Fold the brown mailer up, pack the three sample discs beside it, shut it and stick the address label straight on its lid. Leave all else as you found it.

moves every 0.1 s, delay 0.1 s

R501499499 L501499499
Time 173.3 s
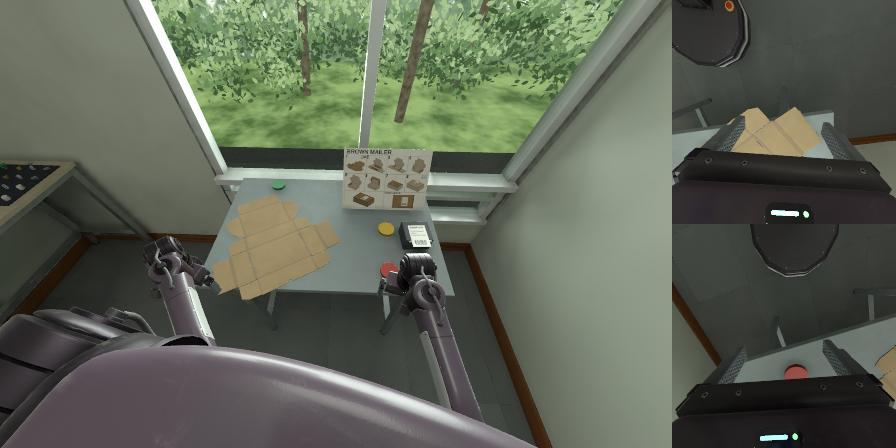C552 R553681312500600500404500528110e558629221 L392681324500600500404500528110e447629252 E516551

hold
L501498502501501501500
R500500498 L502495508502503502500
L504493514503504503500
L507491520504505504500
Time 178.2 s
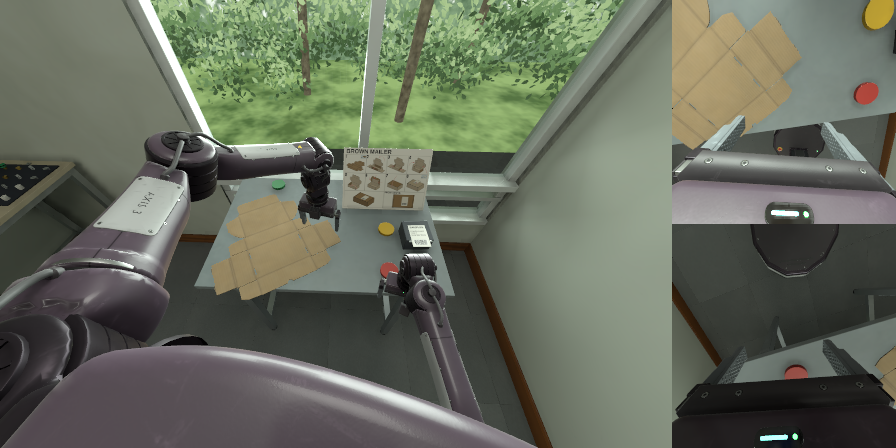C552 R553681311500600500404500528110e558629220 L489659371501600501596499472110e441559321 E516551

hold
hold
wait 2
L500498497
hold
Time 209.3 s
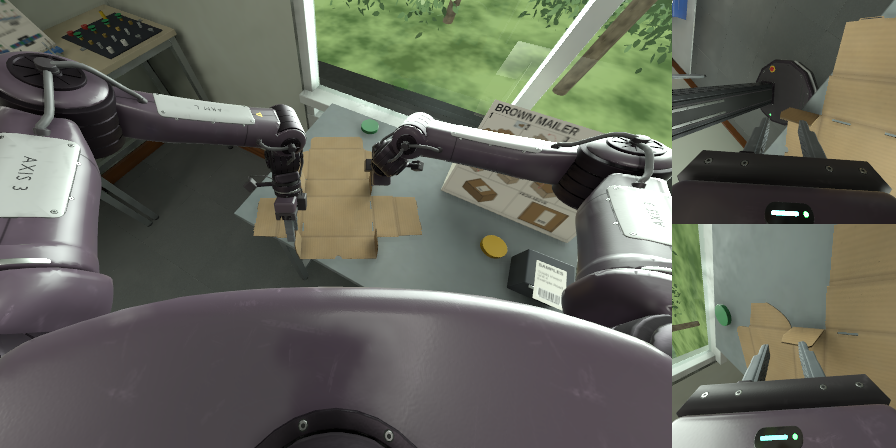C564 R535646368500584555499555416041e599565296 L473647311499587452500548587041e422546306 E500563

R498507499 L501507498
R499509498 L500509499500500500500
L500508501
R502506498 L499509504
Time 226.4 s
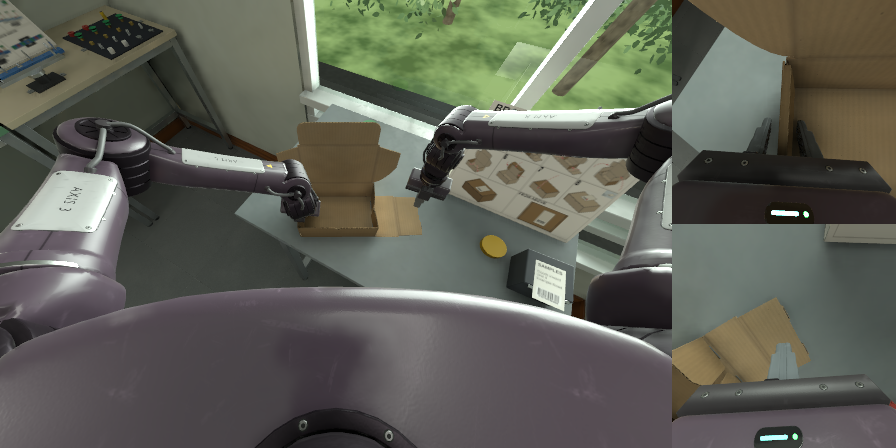C564 R570658343501600498593498462000e605546294 L473667345486588546599517497036e421564304 E500563

R517513504501481501500e503510498
R516513505502482500500e503512498
R516513504501483500500
R510507502501489501500
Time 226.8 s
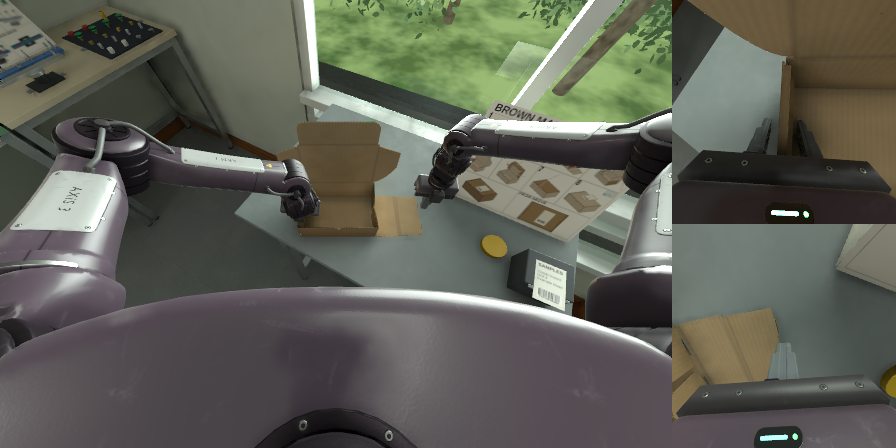C564 R577664345501600500599499490000e607551292 L473667345486588546599517497036e420564304 E500563

hold
R500500499
hold
hold
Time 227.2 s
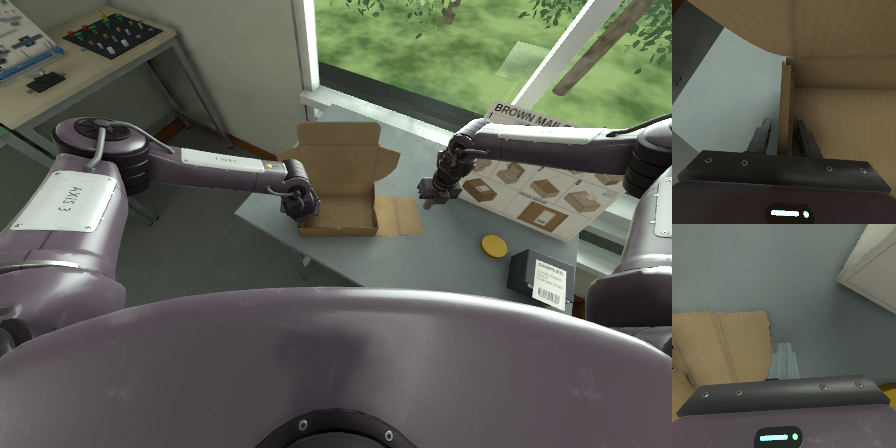C564 R580666345500600501600500500000e608552292 L473667345486588546599517497036e420564304 E500563

hold
R499500501
hold
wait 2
R498507500
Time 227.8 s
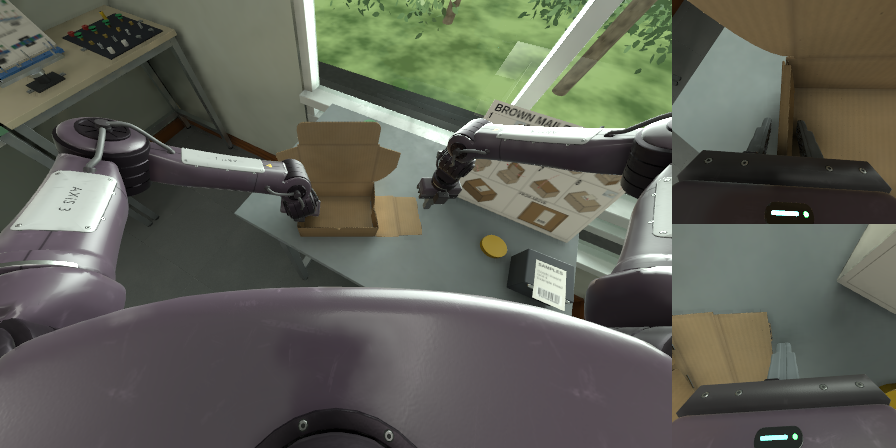C564 R580666346500600501600500500000e607552292 L473667345486588546599517497036e420564304 E500563

R497514500
R498515499
R498510499
R493505499
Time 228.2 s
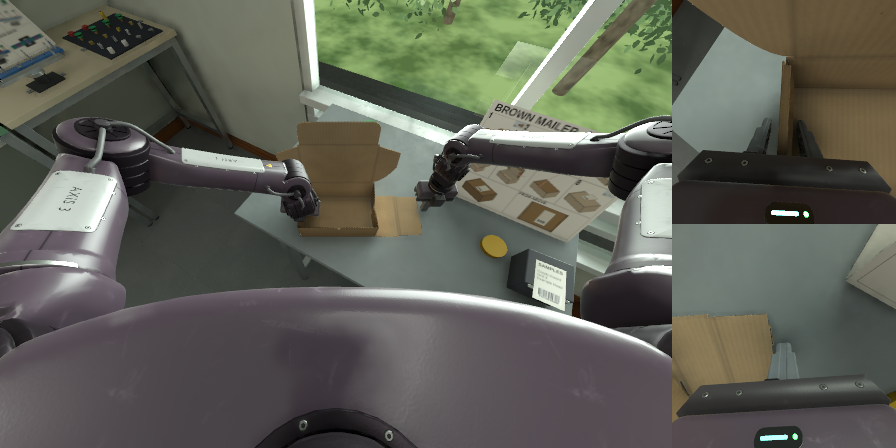C564 R579671346500600500600500499000e606554293 L473667345486588546599517498036e420564304 E500563

R489502500500500500500
R489501500
L501506500
R494498499
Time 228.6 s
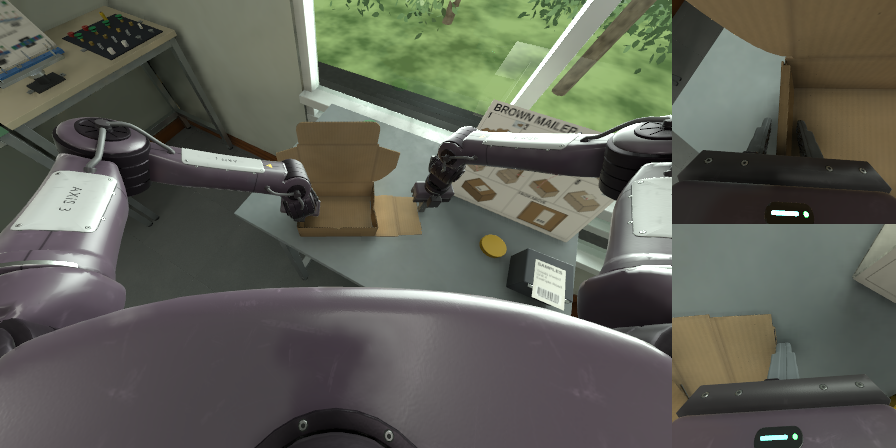C564 R577672346501600500600499499000e604555294 L473667345486588546599517497036e420564305 E500563

R493494499500499502500
R491485499500499505500
R489478499500499510500
R485478499500499514500
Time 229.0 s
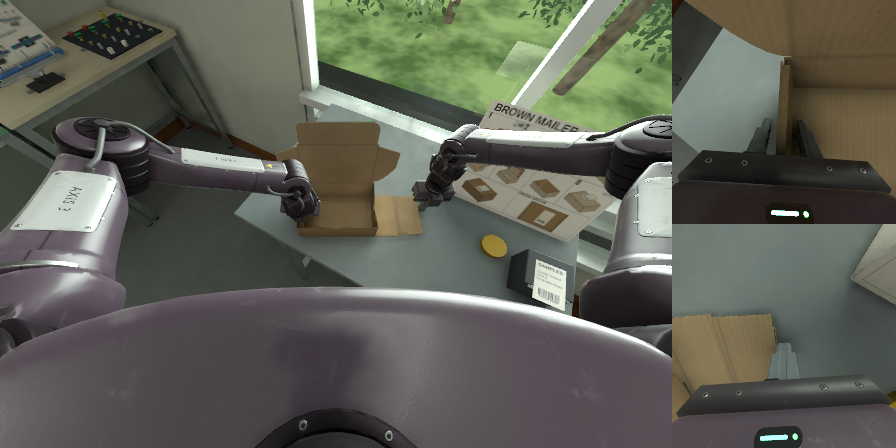C564 R577669345499600500600501499000e605554293 L473667345486588546599517497036e420564304 E500563

R483480499500499517500
R480483499499499518500
R478487498500499518500
R473494498503500517500
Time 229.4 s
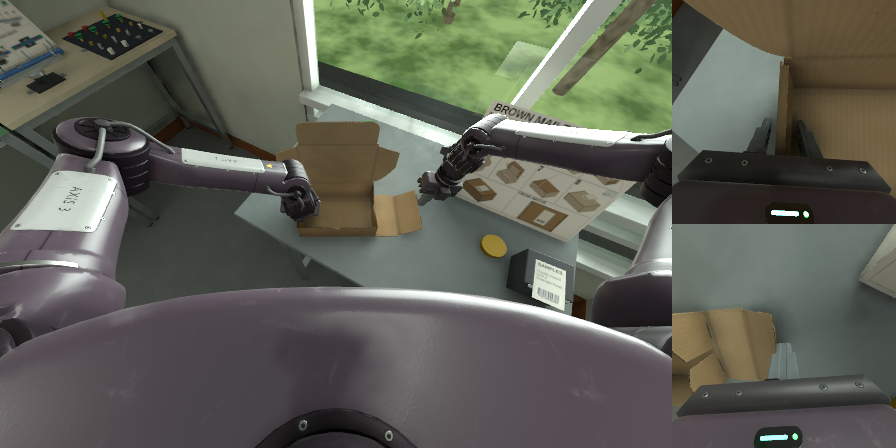C564 R573660346478598501598522499000e612552287 L473667345486588546598517497036e420564305 E500563

R471501498506502515500
R472506499509503513500
R474507499511505512540
R478497499512506512540
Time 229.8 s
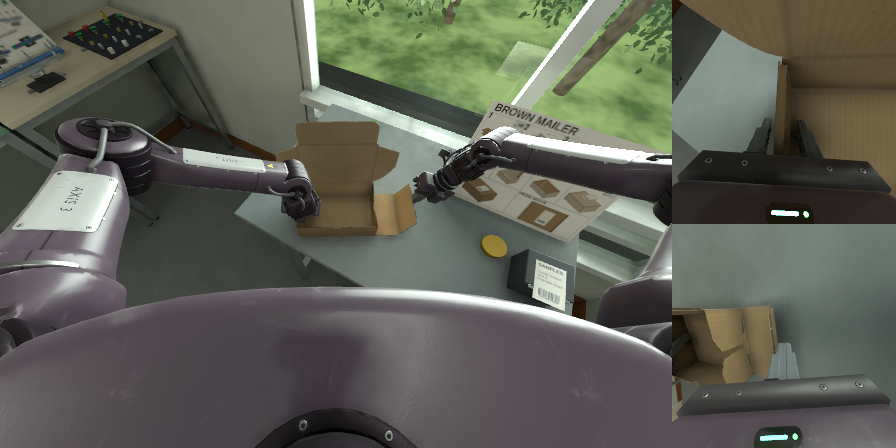C564 R562660346457590510590543499000e617556281 L473667345486588546599517498036e421564305 E500563

R478485498513507512540
R476479499512508511540
R469479499511507509540e507502487
R461485499507504506536e498502503
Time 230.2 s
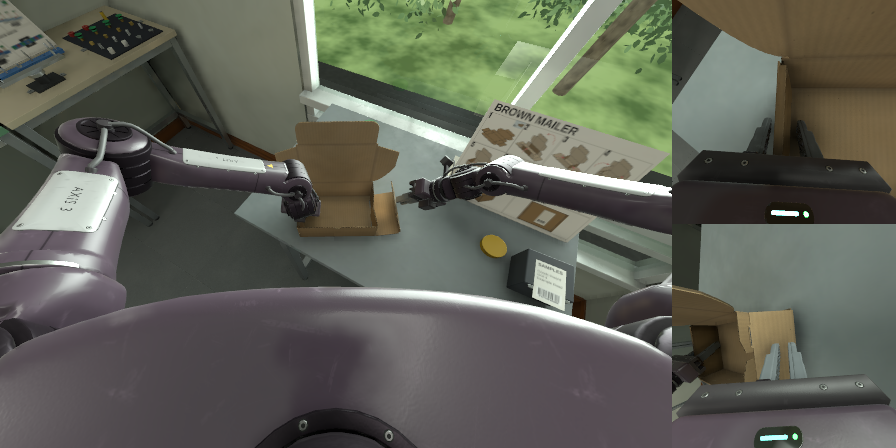C564 R553656346446578531582557499018e624559270 L473667345486588546598517498036e420564305 E500563

R457493499e490505516
R457499500e486508521
R463501500500500500500e486506520
R478501499
